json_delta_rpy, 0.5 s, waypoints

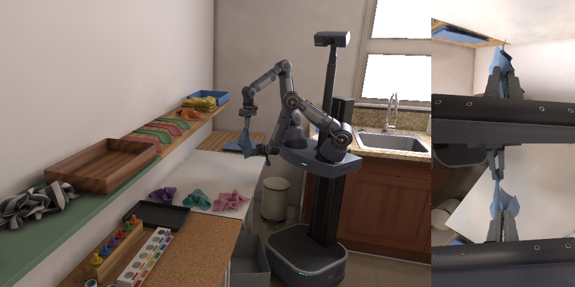R 338 -307 1102, -1 0 -100, 100 1 -1, 3. L 326 -258 934, -3 -91 -41, 100 -4 0, 9. Base. Camera 1540 1276 1670, -49 -81 -33, -86 52 1

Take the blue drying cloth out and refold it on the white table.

{"right": {"position": {"x": -0.4, "y": -0.2, "z": 0.3}, "rotation": {"roll": -0.3, "pitch": -0.2, "yaw": 0.0}, "grip": 0.27}, "left": {"grip": 0.05}, "base": {"forward": 0.1, "left": -0.1, "turn_left": 0.0}}
